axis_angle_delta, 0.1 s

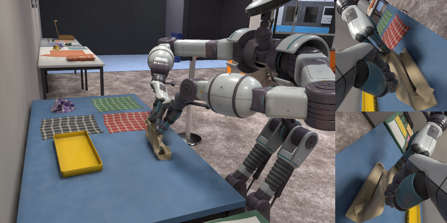R 630 -70 968, 42 5 -91, 0 100 5, 0, tips 19 46 154, 30 61 154, 7 60 154. L 639 65 968, 42 -5 -91, 0 100 -6, 0, tips 19 -50 154, 31 -61 154, 7 -62 155. Base. Camera 1045 1103 1433, -36 -87 -33, -93 37 4

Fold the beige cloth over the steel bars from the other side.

right position: -2.0 0.0 -0.7; rotation: 0.03 -0.99 -0.14 3.7; gripper: 0.0; thumb: 0.6 3.6 -1.6; index: -0.2 -2.2 -1.1; middle: 0.0 -1.0 -0.6
left position: -2.2 0.0 -0.7; rotation: 0.00 -1.00 -0.01 3.5; gripper: 0.0; thumb: 0.7 -3.5 -1.6; index: -0.3 2.1 -1.0; middle: 0.0 1.2 -0.6
base: 0.0 0.0 0.0
